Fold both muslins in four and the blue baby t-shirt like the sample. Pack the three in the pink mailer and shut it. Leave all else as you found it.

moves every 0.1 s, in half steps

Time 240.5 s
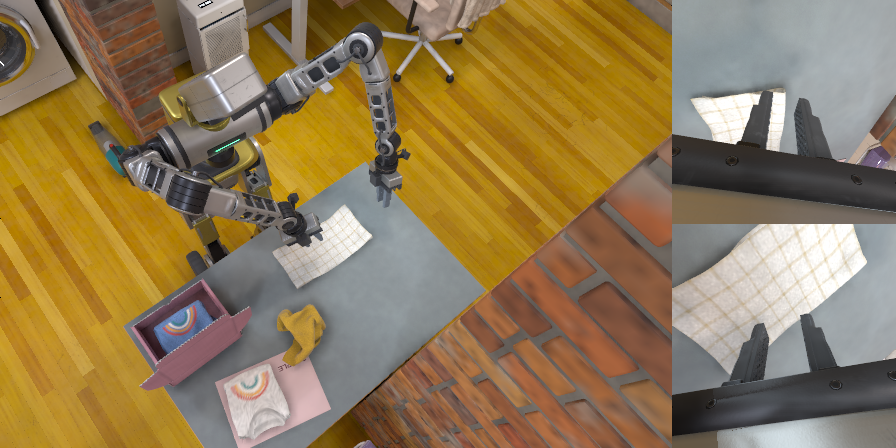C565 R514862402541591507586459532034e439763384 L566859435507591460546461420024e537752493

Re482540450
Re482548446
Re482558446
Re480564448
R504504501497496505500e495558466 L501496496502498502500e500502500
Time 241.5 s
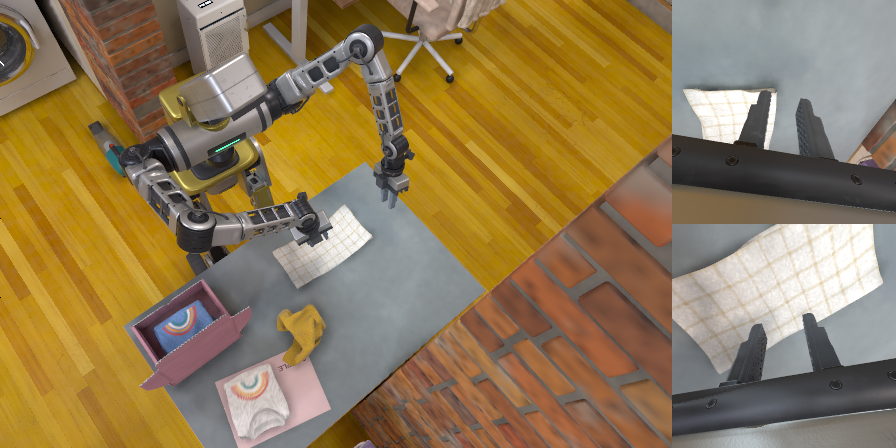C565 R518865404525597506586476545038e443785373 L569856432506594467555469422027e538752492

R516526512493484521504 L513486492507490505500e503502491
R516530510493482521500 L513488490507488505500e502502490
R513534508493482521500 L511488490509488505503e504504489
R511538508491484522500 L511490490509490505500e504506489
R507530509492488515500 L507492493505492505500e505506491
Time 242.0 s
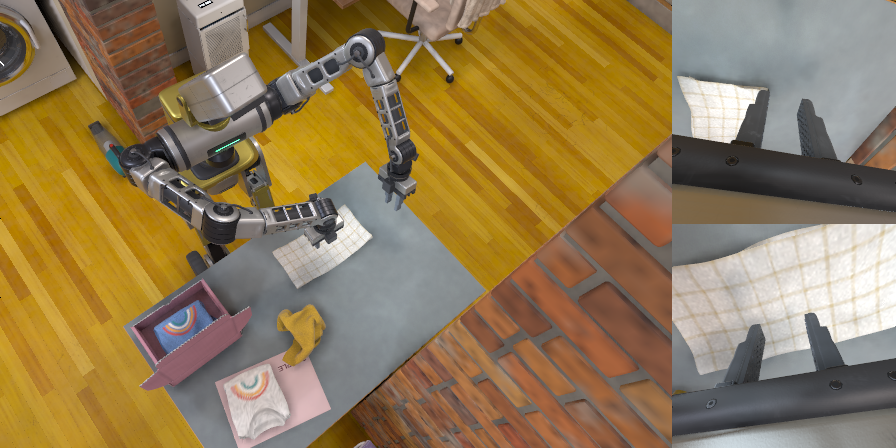C565 R521874407503600501580497560042e455795383 L573852430505597474564478426030e539753489

R505514505497494507500 Le501502496
R500502500500498502503
R500500498500500500500
hold
hold
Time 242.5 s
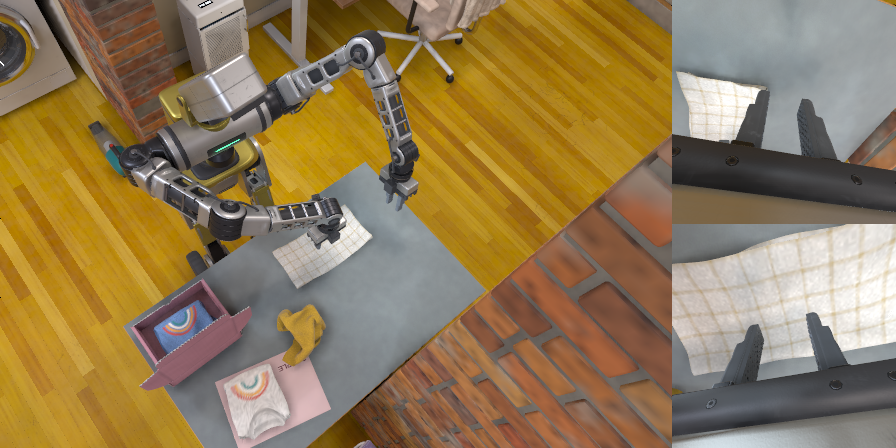C565 R522876407500600500579500562045e457797386 L573852429504597475565479427030e539753489

hold
R498518502
R497536505500500500505
R497540505
R498532502e504528499
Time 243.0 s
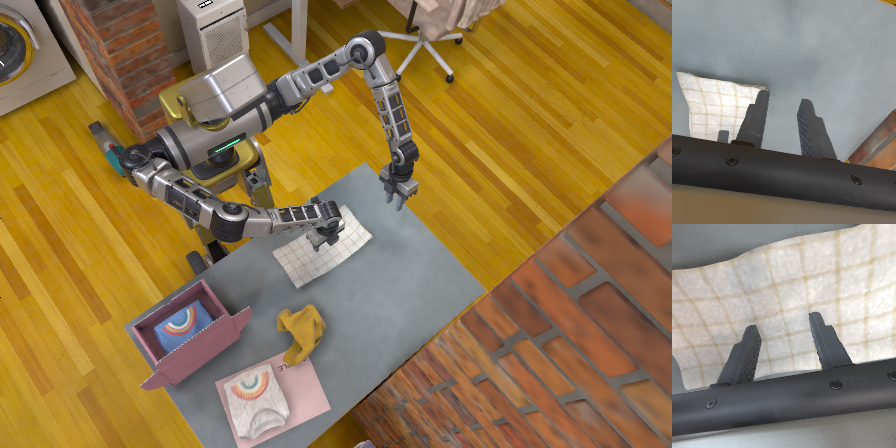C565 R521882408500600500579500562050e458800386 L573852429504597475565479427030e539753489

R500528502e499532496
R500522500e500522498
R500516500e500514500
R500512500 L500500500
hold
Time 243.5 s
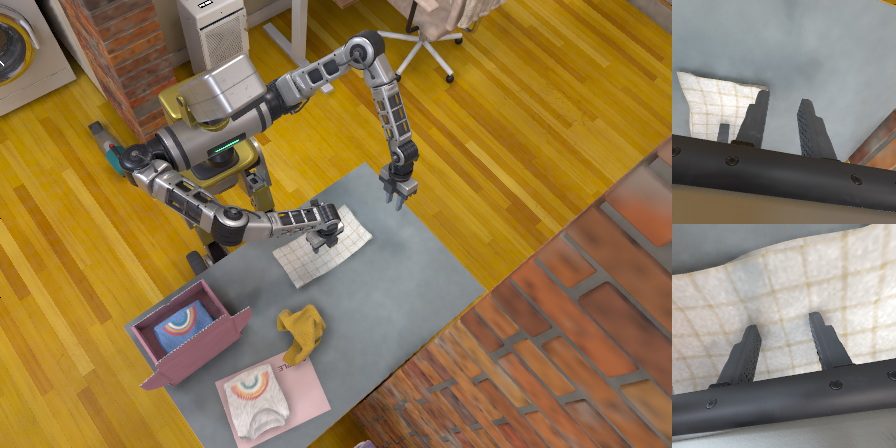C565 R521886408500600500579500562050e458805386 L573852429504597475565479427030e539753489

R500508500500500500493
hold
hold
hold
R500508500500500500493
hold
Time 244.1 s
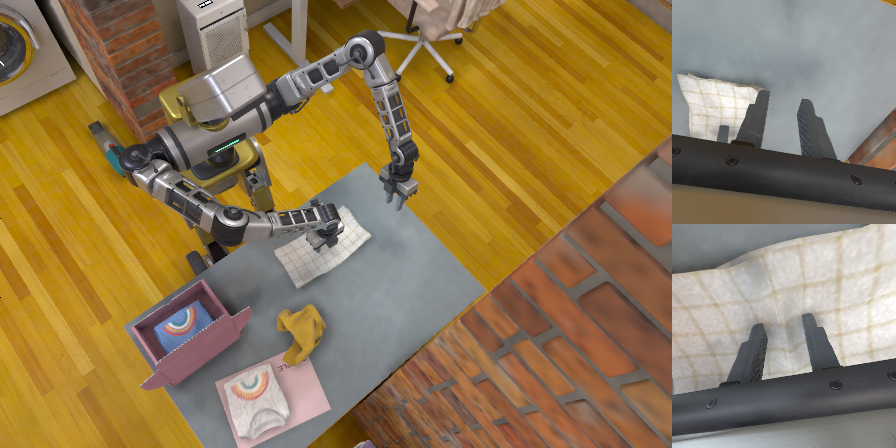C565 R521886408500600500579500562037e458805386 L573852429504597475565479427030e539753489

hold
hold
R500508500500500500493
hold
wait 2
R500508500500500502493
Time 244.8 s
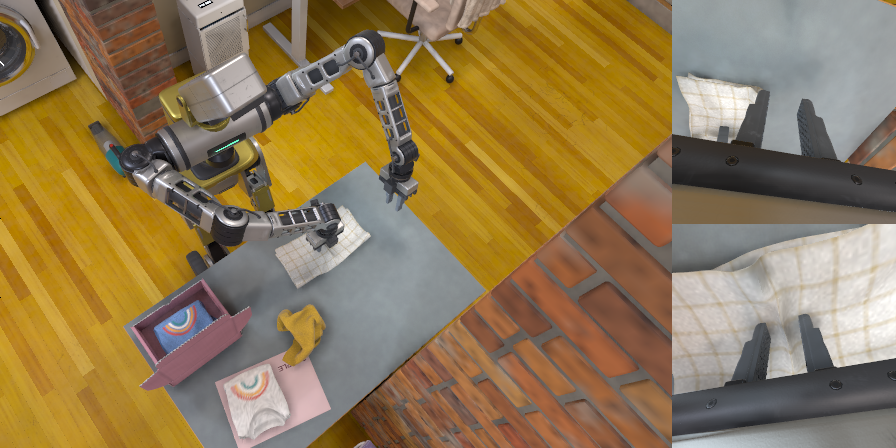C565 R521886408500600500579500562030e458805386 L573852429504597475565479427030e539753489

hold
hold
hold
R498508500500500500494
hold
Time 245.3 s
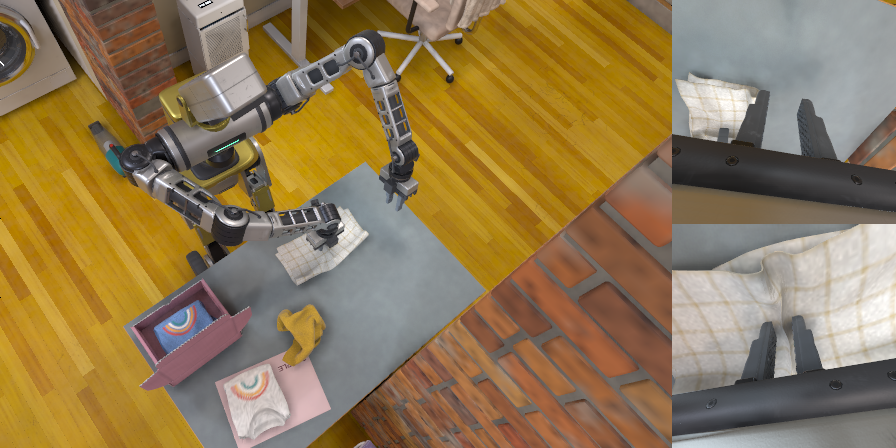C565 R522886408500600500579500562018e458805386 L573852429504597475565479427030e539753489

hold
hold
R498508500500500500493
hold
hold
hold
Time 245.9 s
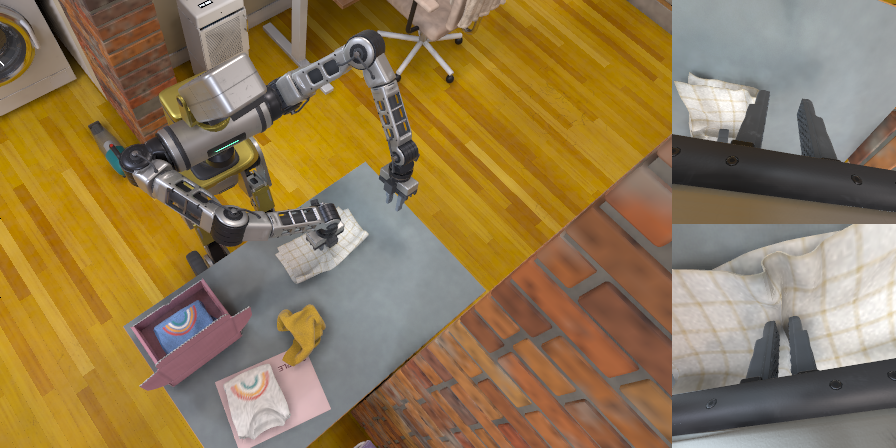C565 R522886408501600500579500561012e458805386 L573852429504597475565479427030e539753489

R498508500500498502496
hold
hold
hold
R500508500500500500495
hold
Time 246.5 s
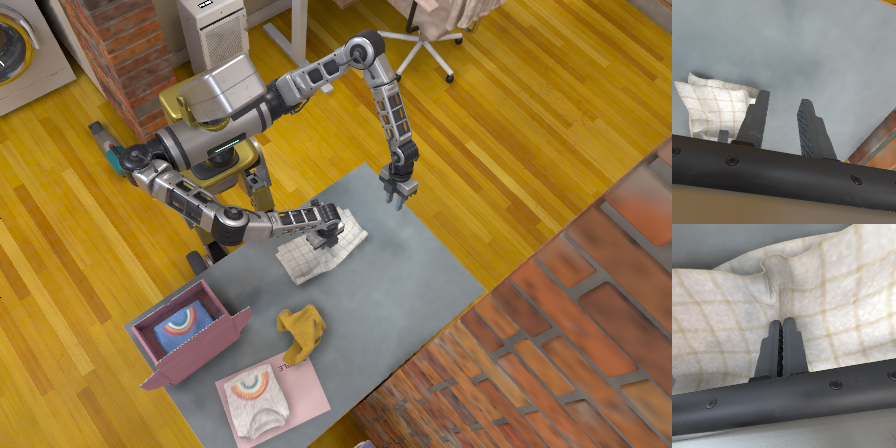C565 R522886408500600500579500562002e458805386 L573852429504597475565479427030e539753489

hold
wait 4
R498490500
R498472500
R500460500
R500458500 L500500500
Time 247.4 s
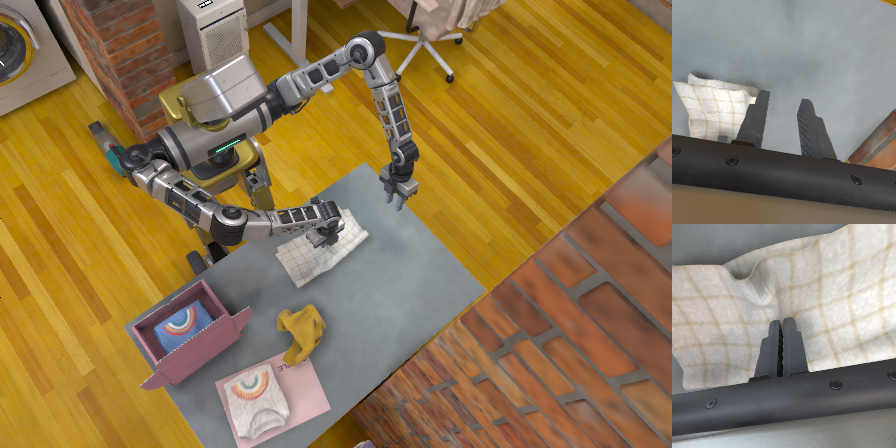C565 R521881408500600500578500562002e458802385 L573852429504597475565479427030e539753489

R500458500
R500460500
R500460500
R500462500
R500476500
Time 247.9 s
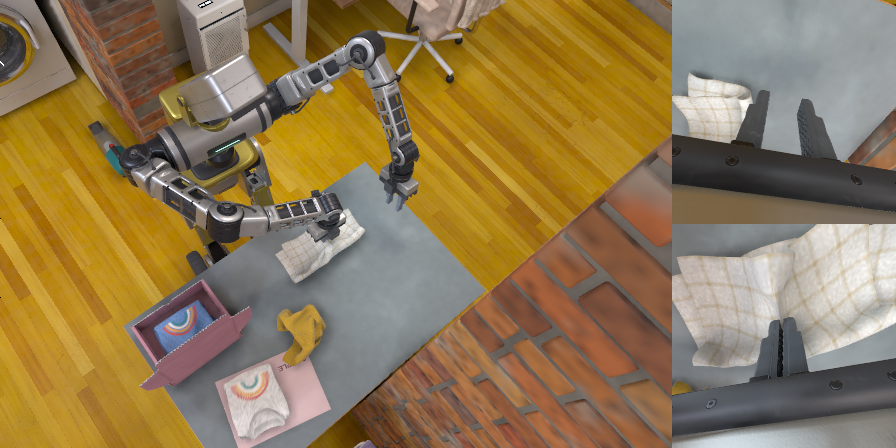C565 R521870408500600500578500562002e456796384 L573852429504597475565479427030e539753489

hold
hold
hold
R500526500
R498548500
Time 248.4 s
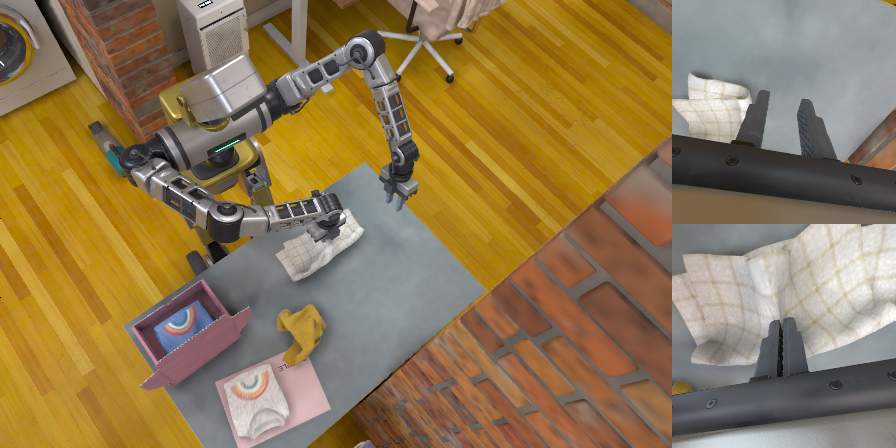C565 R521873408500600500578500562002e456796384 L573852429504597475565479427030e539753489

R498548502
R500532502500500500513
R500516500
hold
R500500500
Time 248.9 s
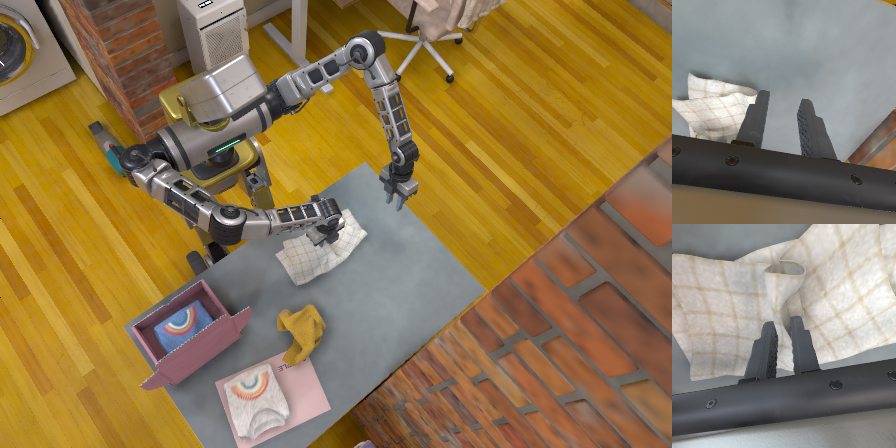C565 R521879408500600500579500562015e457801384 L573852429504597475565479427030e539753489

R500500502500500500515
hold
R500498500
R498492498
R493482497500500500503
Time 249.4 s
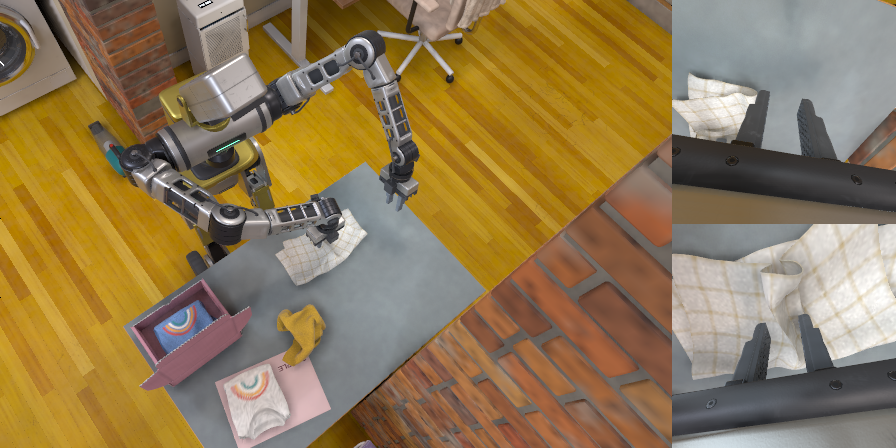C565 R521878408500600500579500562033e457800384 L573852429504597475565479427030e539753489

R490468498
R485456496
R481446495
R479444495
R485464496
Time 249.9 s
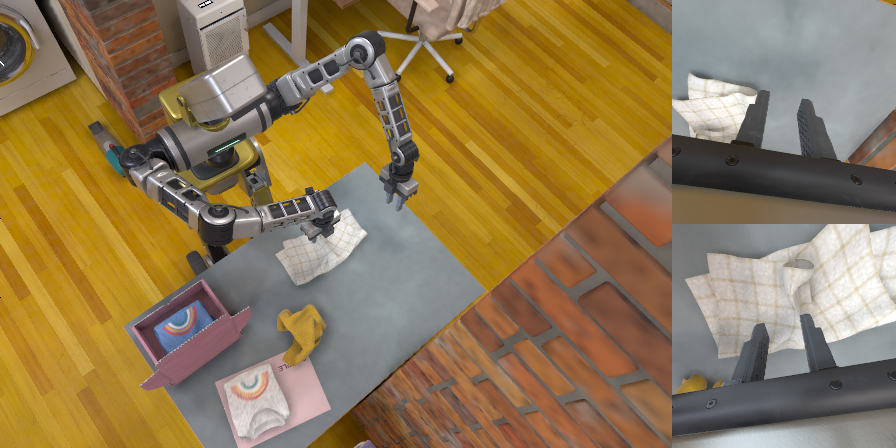C565 R516865407500600500579500562033e453792380 L573852429504597475565479427030e539753489

hold
R500500500
hold
hold
R501500504502502500500e498494500
R502500512508504499500e498496498
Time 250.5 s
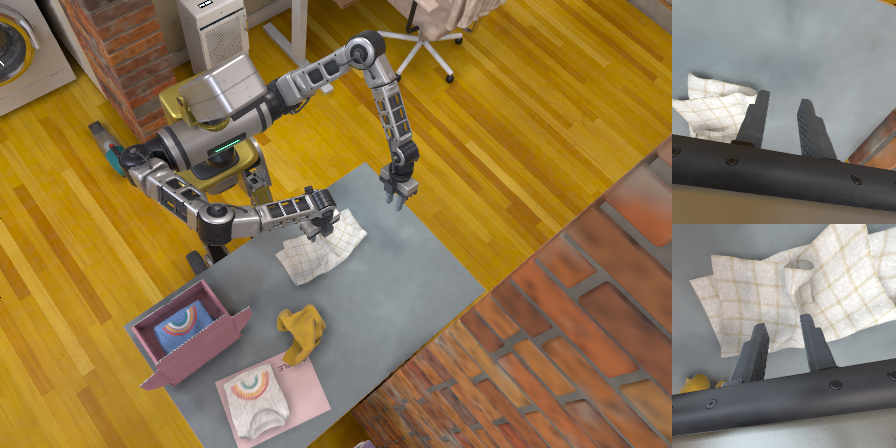C565 R516864408500600501579499561033e452791380 L573852429504597475565479427030e539753489

R502500524514506496500e497498496
R504500538521510495500e495504493
R505496550528516496500e495506493
R509492561536520495500e495508491
R511484573542524496500e492508489
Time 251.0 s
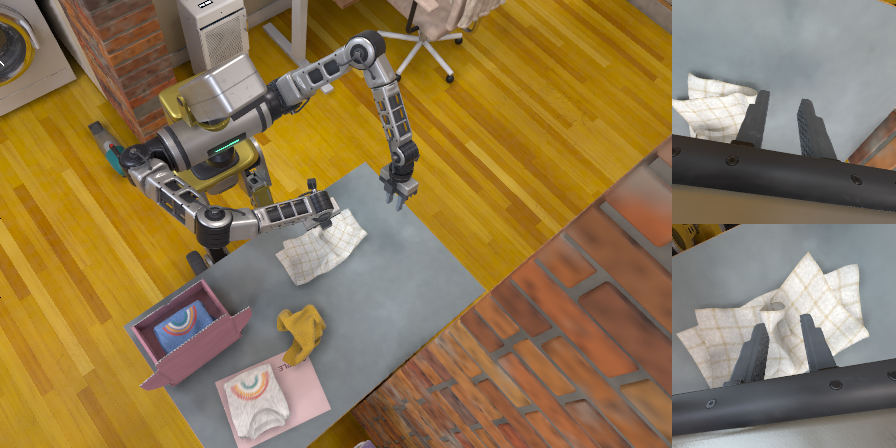C565 R518863421507596526586482547033e451792378 L573852429504597475565479427030e539753489

R514474579548530497500e490508487
R518464582554536498500e488508486
R524452581561542499500e487512484
R530438576565546502500e485514482
R536424565568552508500e483516480
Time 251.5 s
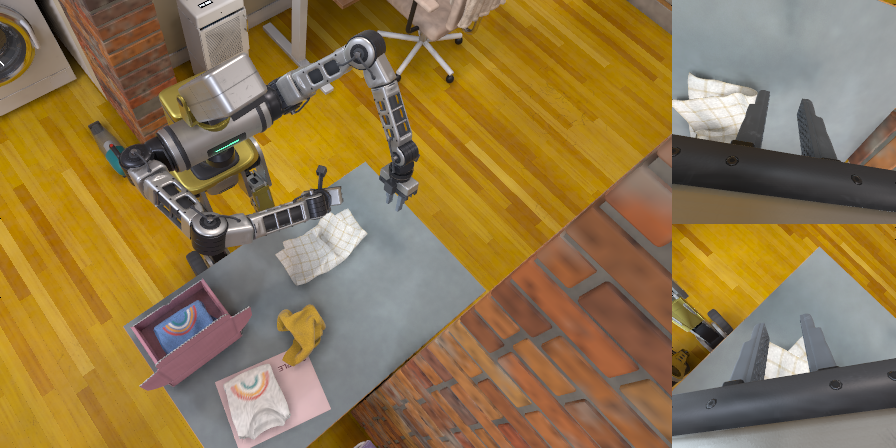C565 R524850442525570567595469497033e448794375 L573852429504597475565479427030e539753489

R542416550573558513500e483516480
R547412531575560517500e483518480
R552412508576564523500e483522480
R553418486577566531500e479520479
R553434464578568537500e481524481
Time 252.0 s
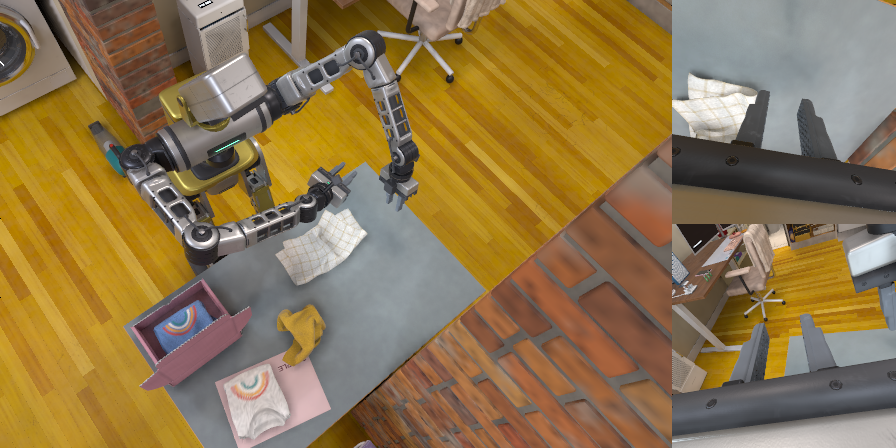C565 R538827445560527575574516435033e443798370 L573852429504597475565479427030e539753489

R550452444577568543500e479520481
R544474429576568547500
R536504418572570552500
R526532415567570557500e482518487
R508558420559568560500e489514492
